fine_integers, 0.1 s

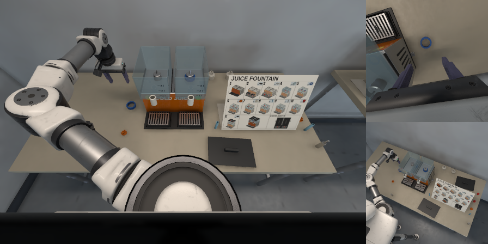R 811 324 211, 10 0 -100, 0 100 0, 74. Base. Head 0 58. Camera 239 0 727, 53 0 -85, 0 -100 0
81091,32418,21123,33,30439,65,7357,0,0,0,-3,10114

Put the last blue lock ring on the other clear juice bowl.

81098,32418,16723,47,30420,71,7357,12,-13,0,4,10101
